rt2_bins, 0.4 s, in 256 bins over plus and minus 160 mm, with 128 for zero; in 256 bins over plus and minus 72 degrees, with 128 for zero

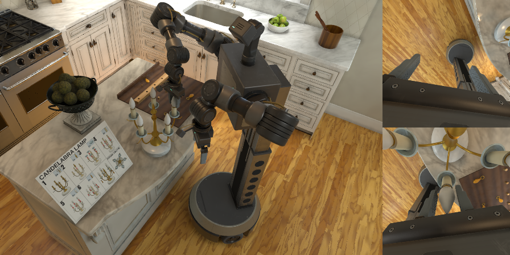R 384 -76 304, 0 0 -100, 54 -84 0, 41. L 360 361 441, 0 0 -100, 0 -100 0, 110. Base. Camera 582 1066 1341, -17 -67 -73, -98 21 4

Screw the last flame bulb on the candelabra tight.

0 128 128 128 128 128 141 161 128 128 128 128 128 128 0 128 128 128
